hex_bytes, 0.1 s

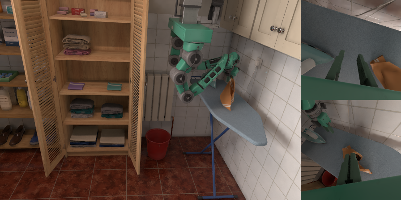R 687 580 1648, 50 71 50, 70 1 -72, 2. L 775 732 1932, 0 100 0, 10 0 -100, 36. Base. Camera 1705, 3 44 90, 100 -6 0

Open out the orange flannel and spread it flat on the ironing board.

6E18298187A37B0861FFF80785480D800800800A71800800800
